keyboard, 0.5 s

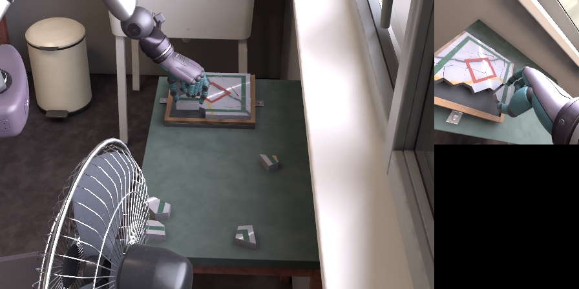R -60 989 1496, 1 100 0, 99 -1 -15, 29, tips 15 17 124, 15 76 125, 7 45 62, -11 43 56, -22 42 51. Base. Camera 1052, 1 60 80, 100 -1 0

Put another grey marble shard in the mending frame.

> a1 w1 e1 x15
